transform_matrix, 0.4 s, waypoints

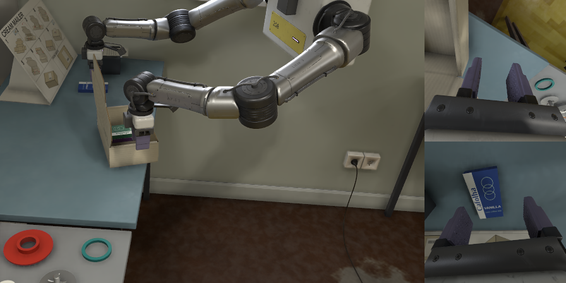R 607 -439 86, 0 0 -100, 25 97 0, 79. L 602 114 140, 0 0 -100, 7 100 0, 40. Base. Camera 956 1243 965, -38 -73 -57, -91 40 10
right matrix: -0.969 0.246 -0.002 0.607 0.246 0.969 0.002 -0.439 0.003 0.001 -1.000 0.086; gripper: 0.079
left matrix: -0.998 0.067 -0.001 0.602 0.067 0.998 -0.003 0.114 0.001 -0.003 -1.000 0.140; gripper: 0.040
base: 0.000 0.000 0.000

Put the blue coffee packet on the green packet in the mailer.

right matrix: -0.962 0.272 -0.002 0.614 0.272 0.962 0.002 -0.460 0.003 0.001 -1.000 0.057
left matrix: -0.998 0.066 -0.002 0.602 0.066 0.998 -0.002 0.115 0.002 -0.002 -1.000 0.140
